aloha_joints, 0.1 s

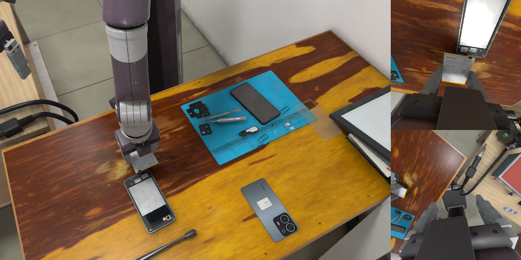R joints -15 21 35 92 0 32 15, 429 -92 975, 0 0 -100, 0 -100 0, 94. L joints 9 67 16 82 16 24 21, 440 224 775, -12 -13 -98, 71 -70 1, 62. Torso joints 779. Camera 837 499 1511, -56 -17 -81, -30 95 1
[0.158, 1.169, 0.288, 1.426, 0.284, 0.415, 0.368, 0.66, -0.258, 0.368, 0.607, 1.614, -0.001, 0.552, 0.258, 1.00, 0.779]

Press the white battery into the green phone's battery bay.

[0.200, 1.293, 0.174, 1.225, 0.184, 0.600, 0.443, 0.55, -0.258, 0.367, 0.607, 1.615, -0.002, 0.552, 0.259, 1.00, 0.779]
